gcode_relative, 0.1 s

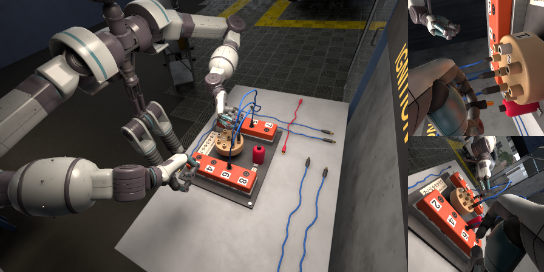R 497 -302 191, 40 22 -89, -3 97 23, 6, tips 24 39 133, 26 77 135, 8 54 93. L 539 40 180, 92 -5 -38, 0 99 -11, 0, tips 24 -44 132, 27 -73 135, 9 -56 78. Base. Camera 800 -596 807, -43 57 -70, 87 48 -14

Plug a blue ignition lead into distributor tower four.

T1 G91 G1 X0.0 Y0.0 Z0.0 A0.0 B0.0 C0.0 S5.8
T2 G91 G1 X-0.3 Y-0.7 Z-3.1 A-0.4 B2.0 C-0.3 S0.0
